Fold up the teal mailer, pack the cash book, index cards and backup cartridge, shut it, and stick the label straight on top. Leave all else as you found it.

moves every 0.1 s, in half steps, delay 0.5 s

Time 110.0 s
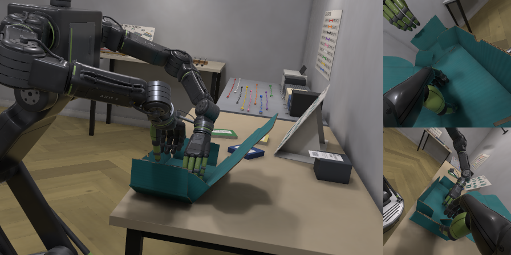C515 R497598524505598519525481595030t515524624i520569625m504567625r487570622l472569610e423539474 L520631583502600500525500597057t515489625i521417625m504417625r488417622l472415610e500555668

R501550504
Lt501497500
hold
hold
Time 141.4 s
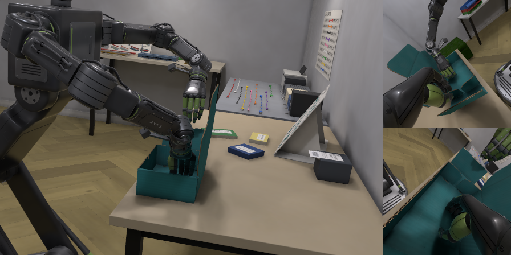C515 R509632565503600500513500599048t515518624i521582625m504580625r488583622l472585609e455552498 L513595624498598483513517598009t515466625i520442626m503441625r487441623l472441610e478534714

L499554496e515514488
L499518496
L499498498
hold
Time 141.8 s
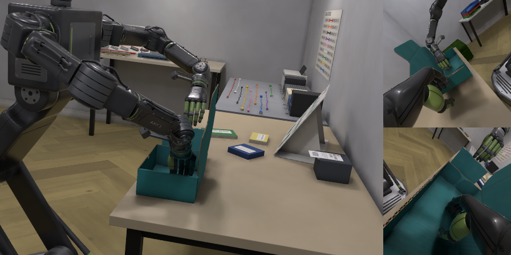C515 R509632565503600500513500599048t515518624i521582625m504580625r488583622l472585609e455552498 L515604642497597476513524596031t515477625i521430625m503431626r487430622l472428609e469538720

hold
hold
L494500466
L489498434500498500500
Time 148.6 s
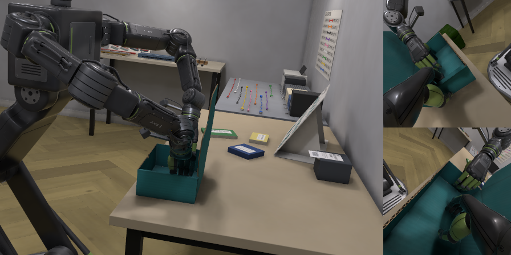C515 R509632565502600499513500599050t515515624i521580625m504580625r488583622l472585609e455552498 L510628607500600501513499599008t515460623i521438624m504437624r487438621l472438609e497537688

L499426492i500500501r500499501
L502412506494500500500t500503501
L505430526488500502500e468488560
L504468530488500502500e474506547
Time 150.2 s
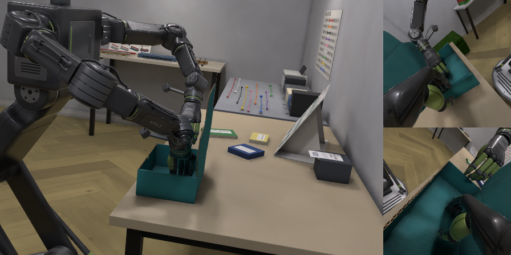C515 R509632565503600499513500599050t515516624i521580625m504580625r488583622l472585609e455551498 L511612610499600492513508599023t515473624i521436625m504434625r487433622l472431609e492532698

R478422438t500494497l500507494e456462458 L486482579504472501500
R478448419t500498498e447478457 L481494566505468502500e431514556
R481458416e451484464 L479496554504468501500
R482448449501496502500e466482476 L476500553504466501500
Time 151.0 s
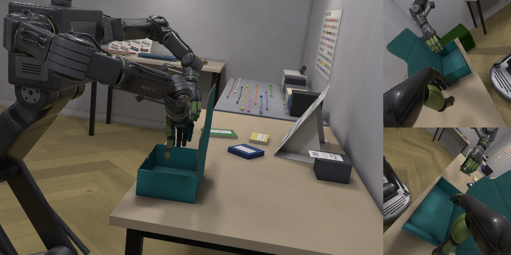C515 R504603550502600498513501599096t514476616i521618617m504619618r488619614l473613596e444535484 L509599635500600494493506600025t515473624i521433626m504433626r487433622l472430609e471528720

R502432578503492501500 L481500547504470501500
R501432576503494501500 L486498526503482501500
R503432573502494499500e540462541
R503430575502494499500e539458546
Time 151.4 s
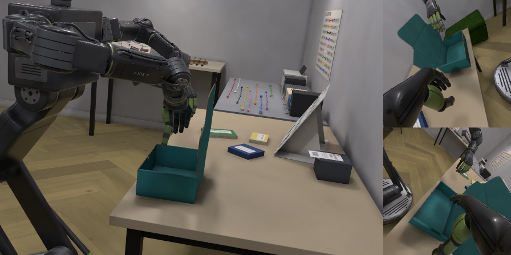C515 R501590546502600500510500600096t515476615i521618617m504619618r488619614l473613596e440530482 L504599647500600497468502595025t515473624i521433626m503433626r487433622l472430609e454532728

R501430576503494501500e538464548
R499432577503494501500e535464551
R501438568502494499500
R499462539
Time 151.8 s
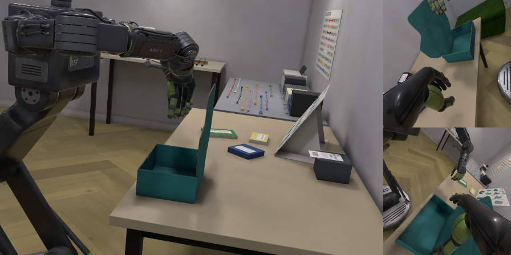C515 R502574564501600501504499600096t515476615i521618617m504619618r488619614l473613596e449522489 L500600656500600500449500586025t515473624i521433626m503433626r487433622l472430609e441536732

R497486510
hold
hold
hold
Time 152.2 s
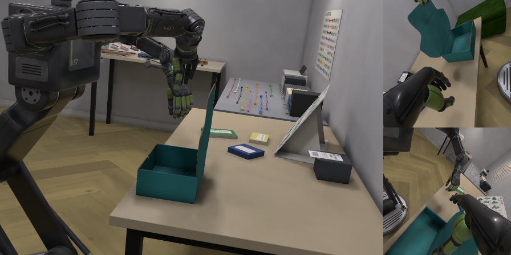C515 R503559581500600503499497600096t515476615i521618617m504619618r488619614l473613596e457514500 L501600656499600500449500586025t515473624i521433626m503433626r487433622l472430609e441536732

hold
L497500503
hold
Rl499503498
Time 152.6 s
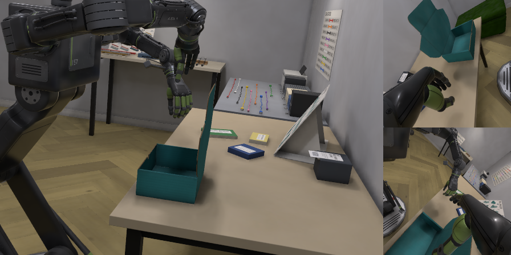C515 R503555587500600503498497600096t515476615i521618617m504619618r488619614l473613596e459511503 L500600656500600500449500586025t515473624i521433626m503433626r487433622l472430609e441536732

hold
hold
hold
B500502500
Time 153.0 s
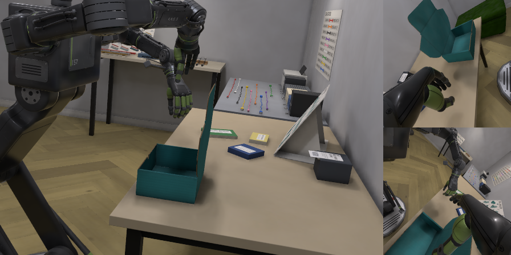C515 R503555587500600503498497600096t515476615i521618617m504619618r488619614l473613596e459511503 L500600656500600500449500586025t515473624i521433626m503433626r487433622l472430609e441536732

B501506501
B502512501
B503518502
L499500504 B503524502
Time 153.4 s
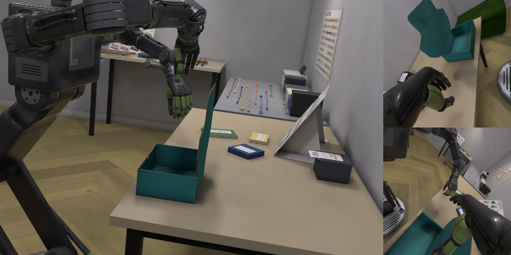C515 R503555587500600503498497600096t515476615i521618617m504619618r488619614l472616594e459511503 L500600656500600500449500586025t515473624i521433626m503433626r487433622l472430609e441536732

B504530503
B505535504
B506540504
B506544504
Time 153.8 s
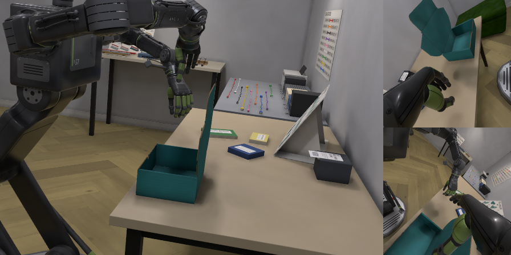C515 R504555589500600504497496600096t515476615i521618617m504619618r488619614l472616594e460511506 L501599659500600500449500586025t515473624i521433626m503433626r487433622l472430609e441536735

B507548505
B507552506
B508555506
B508558506
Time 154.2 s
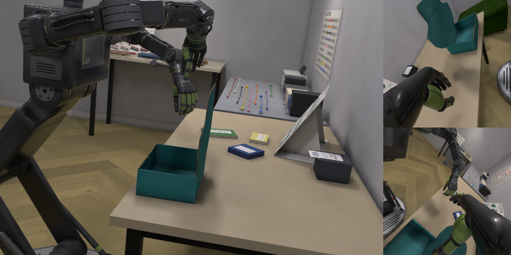C515 R510555604500600503496497600096t515476615i521618617m504619618r488619614l472616594e466511518 L506600674500600500448500585025t515473624i521433626m503433626r487433622l472430609e445536747

B508560506
B508561506
B509561507
B509561507
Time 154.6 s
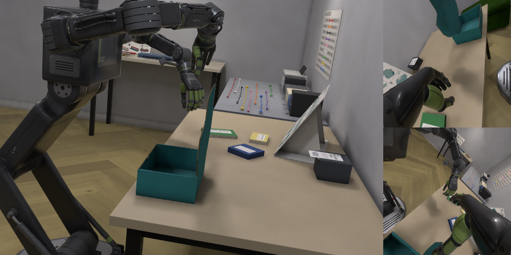C515 R519555626500600503495497600096t515476615i521618617m504619618r488619614l472616594e476511539 L514600696500600500447500585025t515473624i521433626m503433626r487433622l472430609e451536767

B509561506
B508561506
B508559506
B508556506
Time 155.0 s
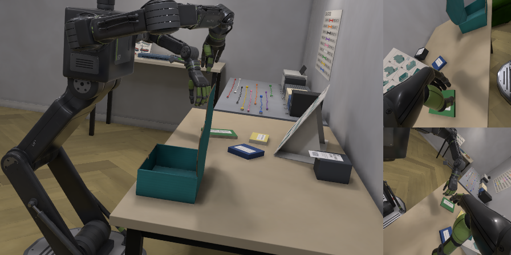C515 R528555653500600503493497600096t515476615i521618617m504619618r488619614l472616594e487511564 L522600723500600500445500584025t515473624i521433626m503433626r487433622l472430609e458536792

B508553506
B507550505
B506546505
B506542504
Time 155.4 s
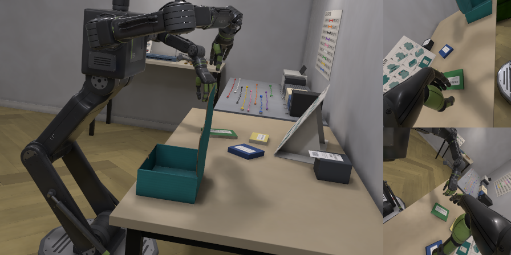C515 R538555681500600503491497600096t515476615i521618617m504619618r488619614l472616594e498511591 L530600750500600500443500583025t515473624i521433626m503433626r487433622l472430609e465536819

B506538504
B505532503
B503526503
B503521502
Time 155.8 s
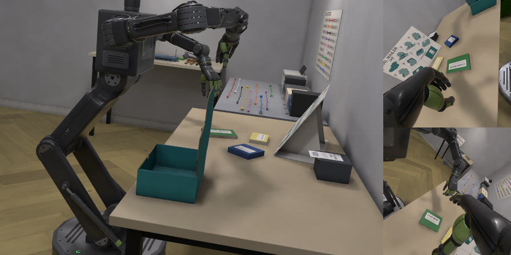C515 R546555704500600503489497599096t515476615i521618617m504619618r488619614l472616594e507511615 L537600774500600500442500582025t515473624i521433626m503433626r487433622l472430609e470536842

B502515502
B501509501
hold
hold
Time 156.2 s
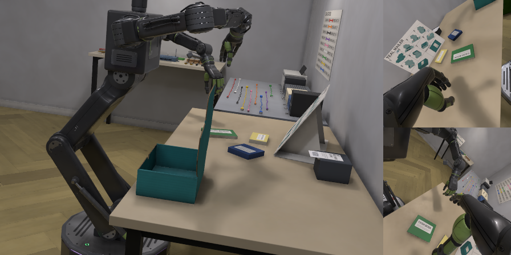C515 R551555721500600503488497599096t515476615i521618617m504619618r488619614l472616594e514511631 L541600790500600500441500581025t515473624i521433626m503433626r487433622l472430609e474536858

R497504497
R498540501
R497580503
R497596503e510546499
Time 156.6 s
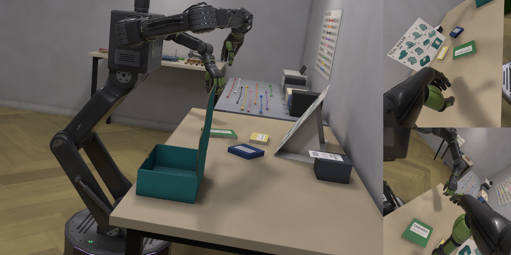C515 R552555727500600503488497599096t515476615i521618617m504619618r488619614l472616594e516511639 L542600796500600500441500581025t515473624i521433626m503433626r487433622l472430609e475536865

R496596501e509542501
R496596499e510548503
R496596499502500499500e507550502
R496596501e506548504
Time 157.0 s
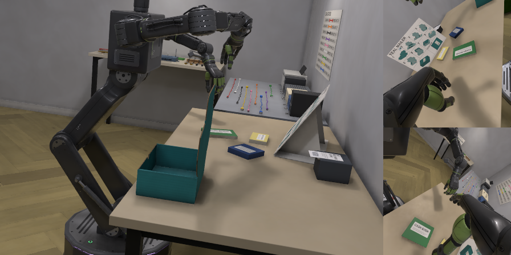C515 R552561726500600503488497599096t515476615i521618617m504619618r488619614l472616594e517513639 L542600795500600500441500581025t515473624i521433626m503433626r487433622l472430609e475536865

R498596501e508552510 Le497508499
R498596501e507558513
R498588501e505552513
R496556499e503530509
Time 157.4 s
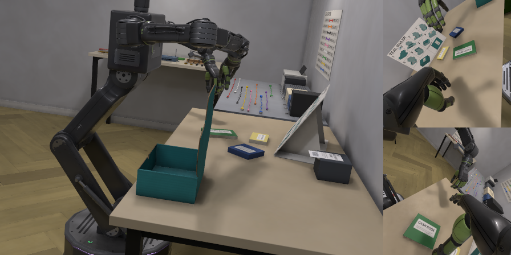C515 R552583727500600503488497599096t515476615i521618617m504619618r488619614l472616594e519524638 L542600796500600500441500581025t515473624i521433626m503433626r487433622l472430609e475536865

Re501510504 Le501496502
R497496499
hold
R499504498t500498500i500502499m500501499r500502499l500501499
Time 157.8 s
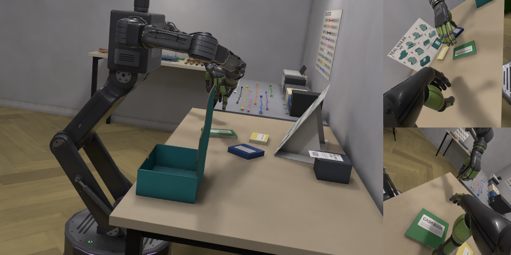C515 R552605728499600503488497599096t515476615i521618617m504619618r488619614l472616594e520535640 L542600796500600500441500581025t515473624i521433626m503433626r487433622l472430609e475537865

R503534501
R504564505
R504570505
R503562501e500540517
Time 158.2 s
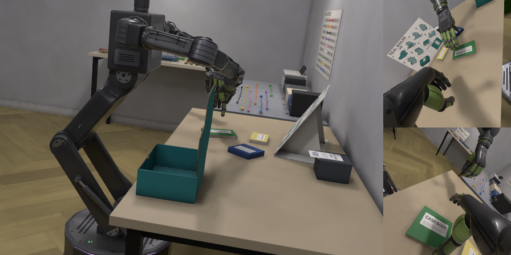C515 R551609728500600503488497599096t515476615i521618617m504619618r488619614l472616594e520539641 L542600796500600500441500581025t515473624i521433626m503433626r487433622l472430609e475536865

R500552500502498499500e498530513
R497546499
R497544499
R498540501
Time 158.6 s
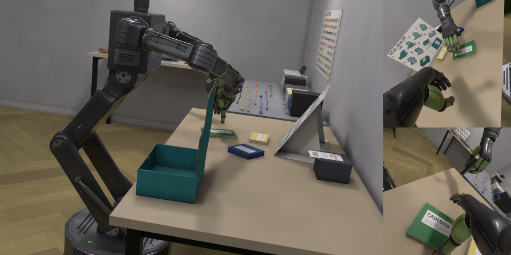C515 R552619728499600503488497599096t515474615i521620616m504620617r488621613l472617593e521545643 L542600796500600500441500581025t515473624i521433626m503433626r487433622l472430609e475536865

R498524501
hold
R499500496
hold
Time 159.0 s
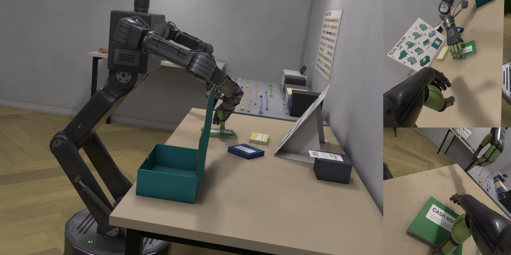C515 R553631729499600504487496599096t515474615i521620616m504620617r488621613l472617593e520553646 L542600796500600500441500581025t515473624i521433626m503433626r487433622l472430609e475536865

Rt500503502i500493505m500494504r500494504l500495504
Rt500513507i500487508m500488507r500488508l500489508
Ri500486508m500488507r500488508l500490508
Ri500484505m500487505r500487505l500489508
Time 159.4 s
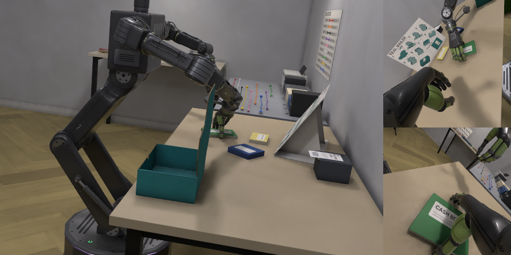C515 R553635729500600503487497599096t515474615i521620616m504620617r488621613l472617593e520556648 L542600796500600500441500581025t515473624i521433626m503433626r487433622l472430609e475536865

R497502497i500486503m500486504r500486502l500490506
Rm500486503r500488500l501491505
R496504495i500498501m500488502r500495500l501493503
R496502495t500506503r500501500l500497501
R496502495m500490501l500498501
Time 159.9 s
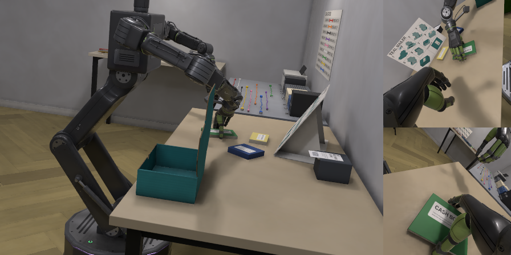C515 R553635729500600504487496599096t515478619i521608623m504614622r488610621l472607600e520556648 L542600796500600500441500581025t515473624i521433626m503433626r487433622l472430609e475536865

R496502495i500499500
R496500495i500499500m500493501
Rm500493501
Rm500498501
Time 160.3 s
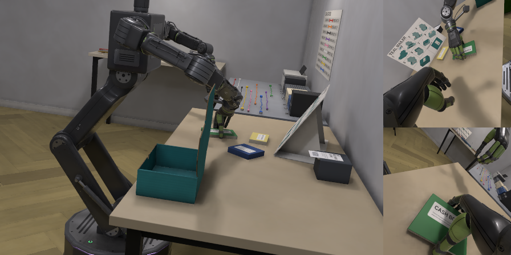C515 R553634729500600505487495599096t515480620i521600625m504606624r488599621l473596606e520556648 L542600796500600500441500581025t515473624i521433626m503433626r487433622l472430609e475536865

R499500496t500515505i500493502m500496501r500498500
Rt500524506i500488502m500493501r500497501
Rt500532507i500484503m500490501r500496501
R497500499t500530506r500495501
Ri499484503m500490501
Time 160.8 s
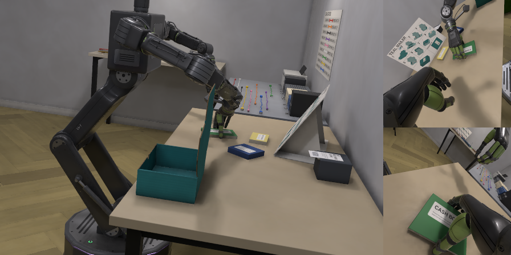C515 R553634729500600504487496599096t515482621i521602625m504601625r488601621l472595607e520556647 L542600796500600500441500581025t515473624i521433626m503433626r487433622l472430609e475536865

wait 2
R497466499 L501496491
R496430499498502501500 L505494485500502500500
R495410498e505438477
R488412491500504500500e502438476
R479414484500506500500e492442467 L497498497
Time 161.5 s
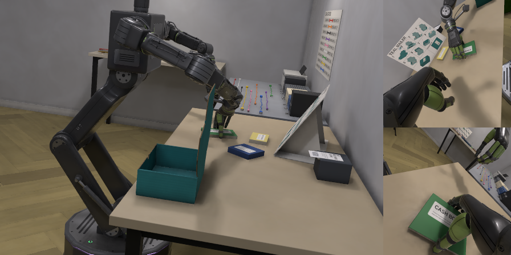C515 R553634729500600504487496599096t515484622i521601625m504601625r487601622l472595607e520556647 L542600796500600500441500581025t515473624i521433626m503433626r487433622l472430609e475536865

R473418478498508501500e487444464
R472422474498510501500e482440460
R472424474501512502500e475444460
R472422474501512502500e474450462
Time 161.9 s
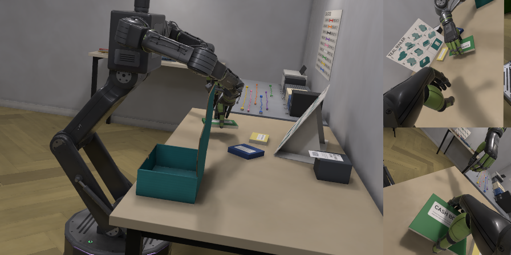C515 R552619729500600503488497599096t515484622i521602625m504601625r487601622l472595607e521548644 L543599794499600500442500581025t515473624i521433626m503433626r487433622l472430609e478536865

R472422474500510500500e470446464
R469424473500510500500
R469424473498510501500t499527505i500483502
R470422475498510501500
